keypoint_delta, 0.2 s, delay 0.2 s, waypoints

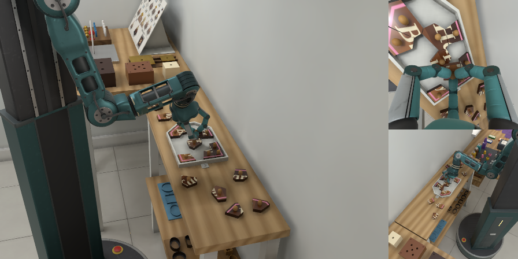R 32 792 1201, 41 90 13, 75 -25 -61, 8, tips 0 -13 135, 10 6 135, -10 6 135. Base. Camera 856, 1 54 84, 100 -3 0

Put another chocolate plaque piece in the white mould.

R476495538454513486422527482t500504498i491496494m509495494 B500500500
